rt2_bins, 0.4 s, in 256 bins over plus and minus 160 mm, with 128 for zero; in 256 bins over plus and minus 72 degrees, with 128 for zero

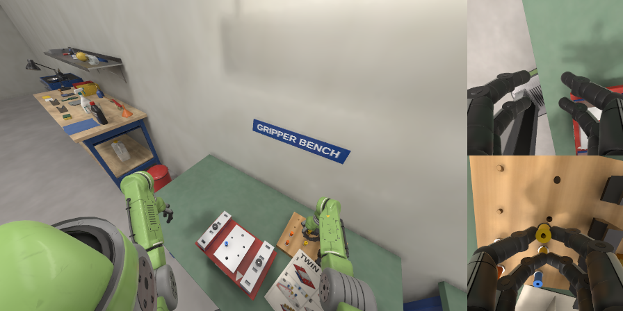R 574 -223 76, 1 0 -100, -14 -99 0, 10, tips 19 -14 146, 18 12 146, -18 7 146, -18 -4 146. L 327 442 242, 0 0 -100, 87 -50 0, 35, tips 18 26 146, 18 -25 146, -18 -26 147, -18 26 147. Base. Camera 115 28 902, 72 25 -64, 33 -94 0

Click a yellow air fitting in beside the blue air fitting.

0 106 186 166 128 128 87 255 128 128 128 128 128 128 128 128 128 128 128 128 128 128 128 128 128 128 184 128 128 128 128 128 128 128 128 128 128 128 128 128 128 128
